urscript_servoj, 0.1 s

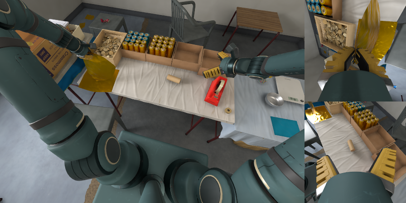R joints 2 28 -10 116 76 37 30, 576 -134 283, 45 69 -57, 89 -41 22, 87. L joints 25 21 -17 105 27 21 26, 514 504 246, 49 2 -87, -87 -3 -49, 0. Torso joints 115. Camera 71 18 743, 45 13 -88, 28 -96 0
servoj([0.0300, 0.4811, -0.1671, 2.0164, 1.3243, 0.6463, 0.5184]) # right
rq_move(1) # right
servoj([0.4337, 0.3666, -0.2886, 1.8404, 0.4668, 0.3612, 0.4501]) # left
rq_move(255) # left
set_torso([0.115])

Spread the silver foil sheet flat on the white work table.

servoj([0.0286, 0.4793, -0.1680, 2.0157, 1.3212, 0.6470, 0.5224]) # right
servoj([0.3137, 0.4060, -0.3068, 1.8225, 0.3966, 0.3594, 0.5513]) # left
